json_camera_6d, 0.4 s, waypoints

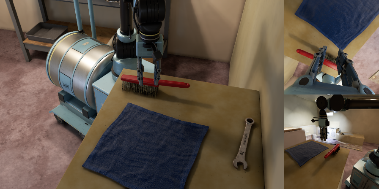R 23 -62 967, 0 74 67, -100 2 -2, 40. Camera 1640, 0 -75 -66
{"arm": {"position": [0.023, -0.062, 0.967], "rotation": [0.028, 0.668, -0.743, -1.000, 0.015, -0.024], "gripper": 0.040}}

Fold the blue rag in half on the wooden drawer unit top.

{"arm": {"position": [0.136, 0.013, 0.908], "rotation": [-0.256, 0.639, -0.725, -0.967, -0.165, 0.196], "gripper": 0.040}}
